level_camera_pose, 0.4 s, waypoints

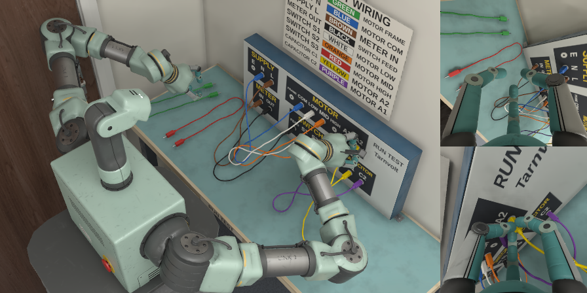R 331 1218 1069, 65 56 52, -43 83 -35, 2, tips 0 -3 139, 12 4 144, -11 3 143. L -115 1217 1339, 42 77 48, 51 -63 59, 30, tips 0 23 147, 20 -11 146, -20 -11 147. Base. Camera 1411, -2 75 67, 100 3 0
R583805517565556552457583465002t500500500i500500500m500500500 L471804585542577548551437559030t500500500i500500500m500500500 B500500500

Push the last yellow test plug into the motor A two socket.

R578801511565555552457583465011t500494501i504503500m495503500 L469810581509582556514443581030t500500499i499500499m501500499 B501500500
